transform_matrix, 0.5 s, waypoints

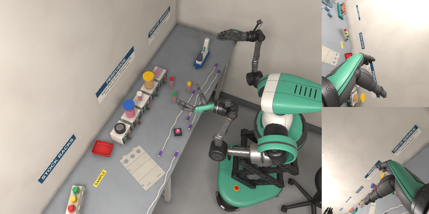R 376 -402 459, 58 81 7, 82 -58 -3, 96, tips 15 -12 123, 21 106 124, 4 106 125, -13 107 122, -28 104 102. L 534 116 558, 76 -62 18, -64 -71 28, 96, tips 15 12 123, 21 -106 124, 4 -106 125, -13 -107 122, -28 -104 102. Base. Camera 474 879 1594, 14 -54 -83, -98 -21 -3
right matrix: -0.013 0.816 0.577 0.376 -0.072 -0.577 0.814 -0.402 0.997 -0.031 0.066 0.459; gripper: 0.096; thumb: 0.015 -0.012 0.123; index: 0.021 0.106 0.124; middle: 0.004 0.106 0.125; ring: -0.013 0.107 0.122; little: -0.028 0.104 0.102
left matrix: 0.045 -0.644 0.764 0.534 0.324 -0.714 -0.621 0.116 0.945 0.275 0.177 0.558; gripper: 0.096; thumb: 0.015 0.012 0.123; index: 0.021 -0.106 0.124; middle: 0.004 -0.106 0.125; ring: -0.013 -0.107 0.122; little: -0.028 -0.104 0.102
base: 0.000 0.000 0.000

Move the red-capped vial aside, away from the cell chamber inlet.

right matrix: -0.012 0.816 0.577 0.377 -0.072 -0.577 0.814 -0.401 0.997 -0.031 0.066 0.459
left matrix: 0.045 -0.644 0.763 0.535 0.325 -0.713 -0.621 0.117 0.945 0.276 0.177 0.558
base: 0.094 0.093 -0.148
